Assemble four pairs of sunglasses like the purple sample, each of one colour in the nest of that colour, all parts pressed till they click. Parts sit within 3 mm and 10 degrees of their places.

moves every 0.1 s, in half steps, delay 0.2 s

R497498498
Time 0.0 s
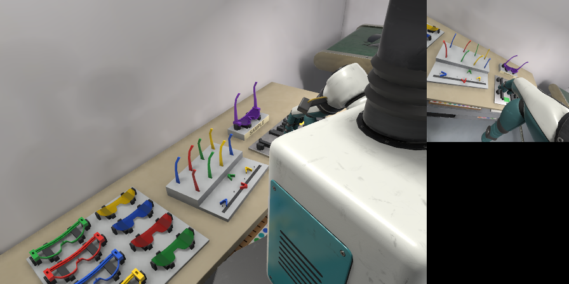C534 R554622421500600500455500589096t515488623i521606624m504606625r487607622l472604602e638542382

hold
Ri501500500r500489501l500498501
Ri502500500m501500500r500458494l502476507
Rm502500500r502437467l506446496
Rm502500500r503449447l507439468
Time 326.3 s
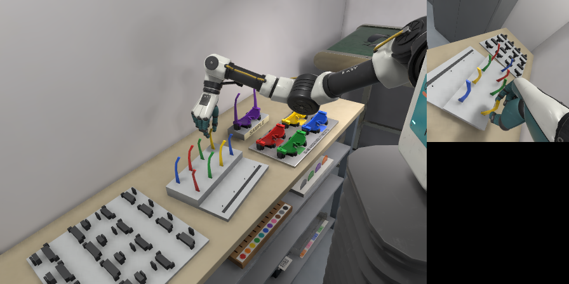C534 R490647479504600505443506418014t515527624i515567625m506543574r490540566l478539559e565605456

R500502500
R502496497
hold
hold
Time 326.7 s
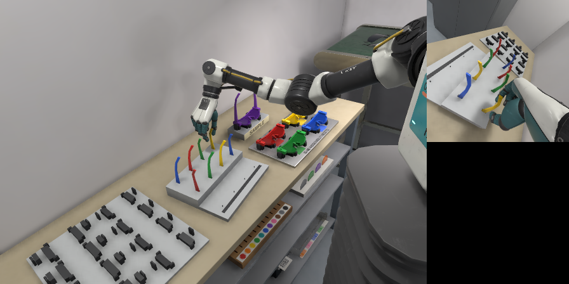C534 R489650480504600505443506418014t515527624i515567625m506543574r490540566l478539559e563605454

hold
Rt500505500i500495500
hold
Ri500495500
Rt500504500i500495500
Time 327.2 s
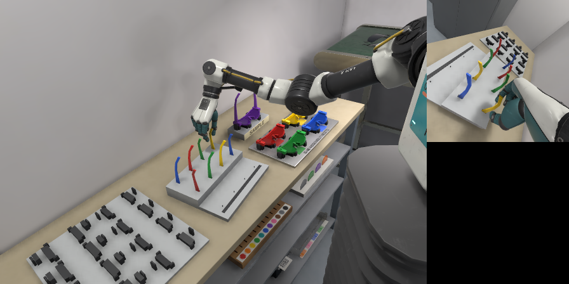C534 R489650480504600505443506418010t515529624i515565625m506543574r490540566l478539559e563605454

Rt500504500i500495500
Ri501495500
Rt500504500i501494500
Rt500504500i501495500
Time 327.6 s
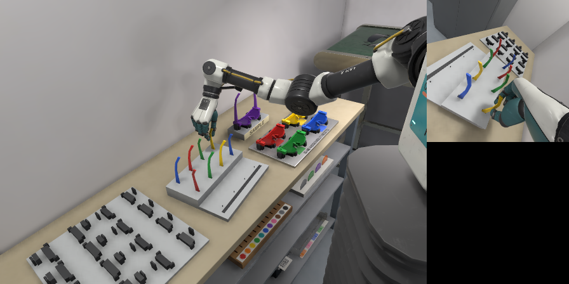C534 R489650480504600505443506418002t515534624i516558626m506543574r490540566l478539559e563605454

Rt500504500i501494500
Rt500504500
R504486498t500502499i500496499
R503472499t501507497i501493497m500500498r500501498l501500498
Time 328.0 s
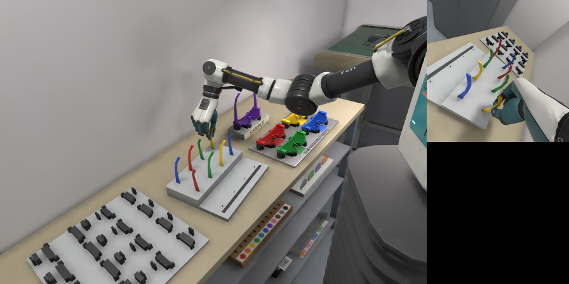C534 R489650480504600505443506418000t515537625i517554626m506543574r490540566l478539559e563605454

R503460499t501508497i501491497m500500497r500500497
R502452497t501510497m500500497l501501497
R502442497m500500497r500500497
R502428497i502491497m500500497r500500497l501500498
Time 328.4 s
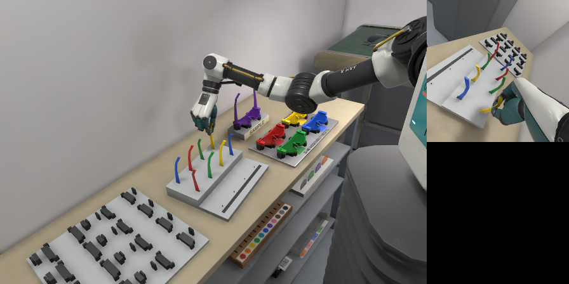C534 R489645480504600505443507418000t515538624i516552626m506544572r490540564l479539558e563604455

R515426502500498500500t501508498m500500497r500500497l500500498
R538442511500496500500
R565466520500492500500m500500497r500500497l500500498
R589484530500490500500
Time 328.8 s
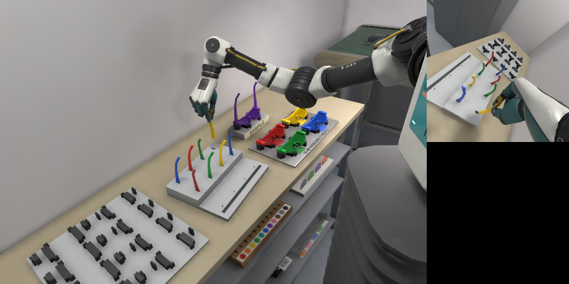C534 R491631481503600506444507417000t515538624i517552626m506544568r490540561l479540555e564601459

R592494529500488500500m500500497r500501497l500501498
R573496522500490500500
R544496512m500501498l500501498
hold
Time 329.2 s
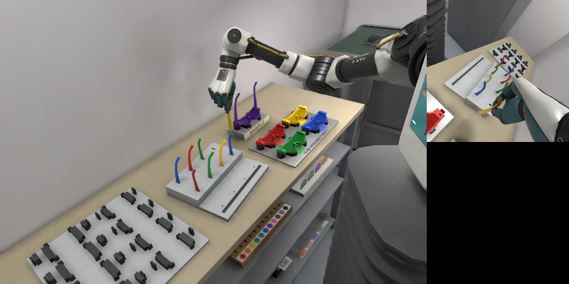C534 R508628487503600507450507413000t515538624i517552626m506544565r490540558l479540553e582597470

R504498498t502509497m500501498r500501499l500501499
hold
hold
Rt502508497r499501499
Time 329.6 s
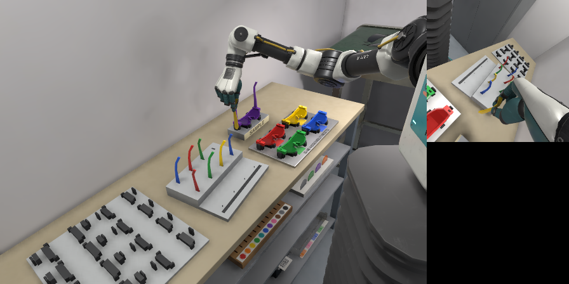C534 R512628488503600507451507413000t515538624i517552626m506545563r490541557l478541551e589594474

R502496497500498500500
B498497496
R501498498500500500500 B496491490
R504498500 B493484483
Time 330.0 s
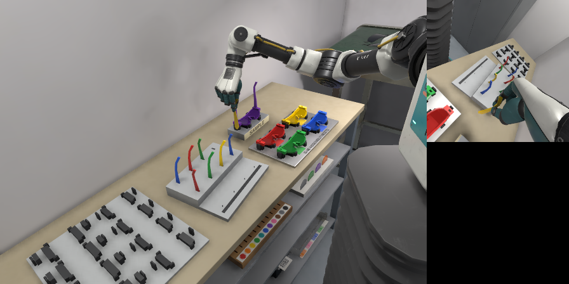C534 R512628488503600506452507413000t515538624i517552626m506545563r490542556l478542551e589594474

B490478476
B487474470
B485471466
B483468463
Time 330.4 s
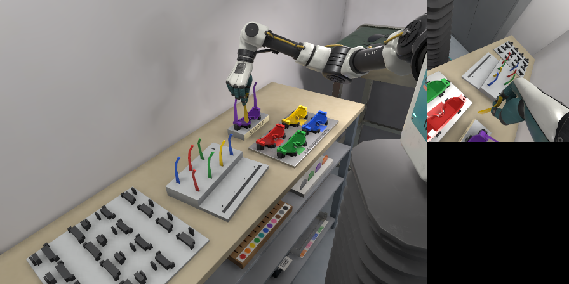C534 R524628501503600506447507416000t515538624i517552626m506545563r490542556l478542551e598594480

B482465461
B482466461
B483467461
B484468463
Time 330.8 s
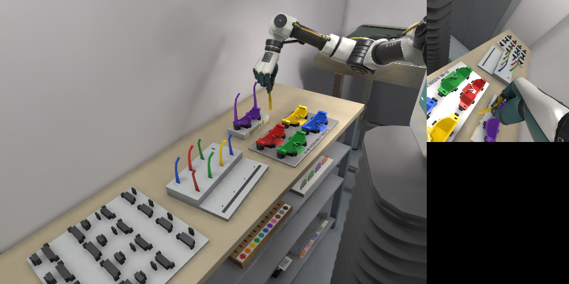C534 R551628522504600506437507422000t515538624i517552626m506545563r490542556l478542551e621594493

B485471467
B487476472
B490481477
B494486484
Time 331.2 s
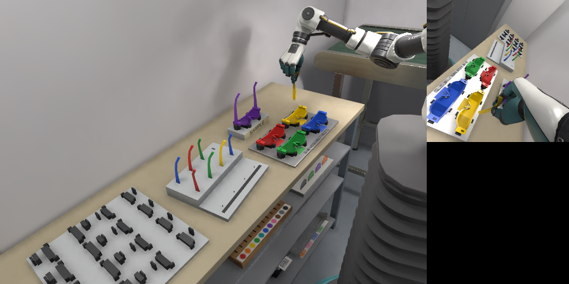C534 R578628539504600505429507430000t515538624i517552626m506545563r490542556l478542551e645595502

B497493492
hold
hold
hold
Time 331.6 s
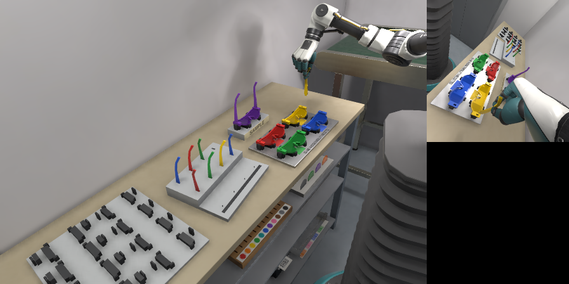C534 R589628544504600505426507433000t515538624i517552626m506545563r490542556l478542551e657594506

hold
hold
hold
hold
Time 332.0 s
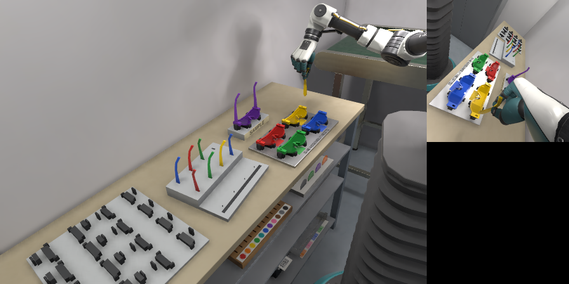C534 R588628544505600505426507433000t515538624i517552626m506545563r490542556l478542551e657595506

hold
R496522507498506503500
R493546516496512507500
R496554511497510505500
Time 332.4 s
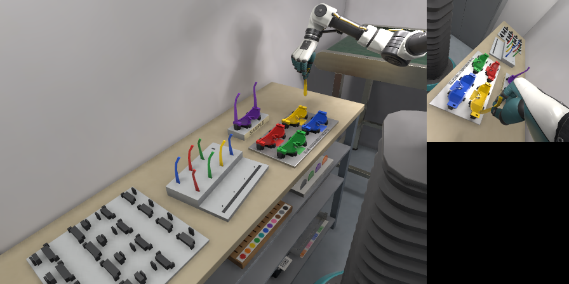C534 R588629544504600505426507433000t515538624i517552626m506545563r490542556l478542551e657595506

R501546503
R501526498
hold
hold
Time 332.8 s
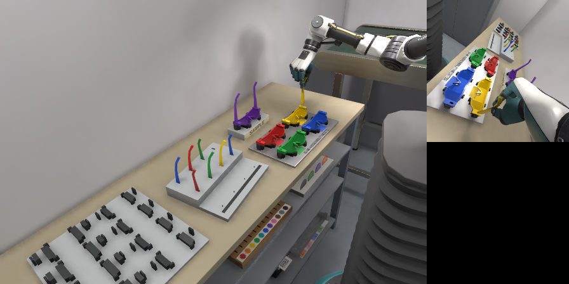C534 R587640547502600502422503437000t515538624i517552626m506545563r490542556l478542551e655598504

hold
Rt503508498r500501500
hold
hold
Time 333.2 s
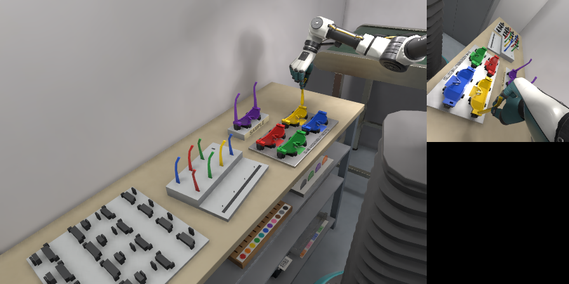C534 R587640547502600503422503437000t515538624i517552626m506545563r490542556l478542551e655599504

R500500496
R499506495
R498510496
R499508497
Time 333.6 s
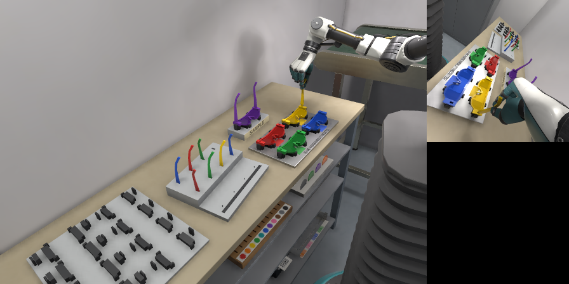C534 R587641547502600503422503437000t516538624i517552626m506545563r490543556l478542551e655599504

R502506497
hold
hold
hold
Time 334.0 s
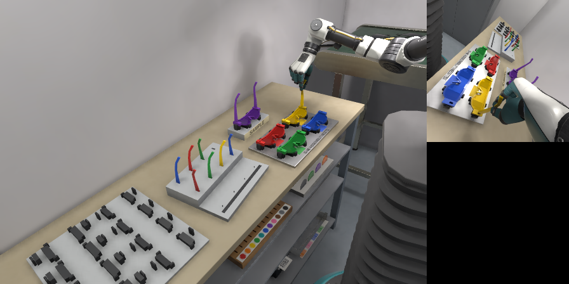C534 R587642546502600503422503437000t516538624i517552626m506545563r490543556l478542551e654600503

hold
R501496498
R501486498
R499488497
hold
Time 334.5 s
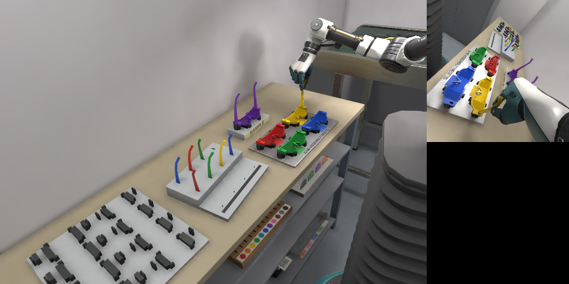C534 R587641547502600503422503437000t516538624i517552626m506545563r490543556l478542551e654599503

hold
hold
hold
hold
hold
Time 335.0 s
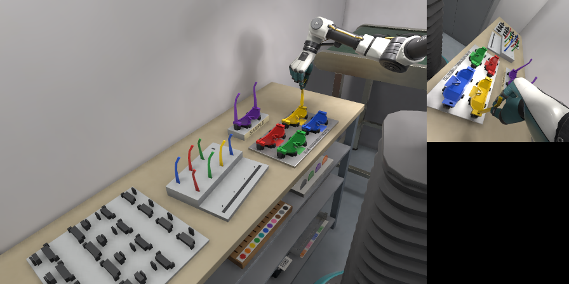C534 R587640547502600503422503437000t516538624i517552626m506545563r490543556l478542551e655599504

R499494497501492498500
R500492496503486499500
R500494496503490499500
R501496498501496498500
hold
